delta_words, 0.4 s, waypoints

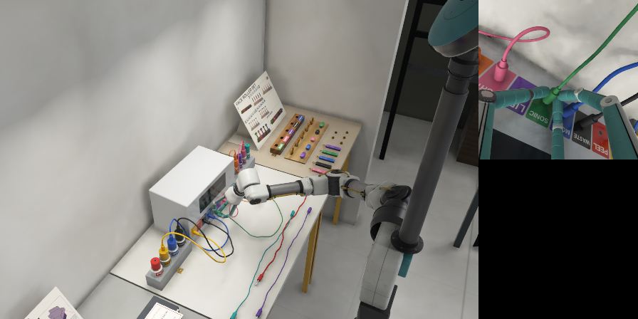R -96 1422 1424, -46 86 21, -44 -2 -90, 6, tips 0 -20 198, 4 2 199, -3 1 199. Base. Camera 2341, 0 62 79, 100 0 0

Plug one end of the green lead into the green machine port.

R left 10 up 2 away 6 tipnear 3 tipleft 2 open 38t500528490i462479476m539479476 B500500500
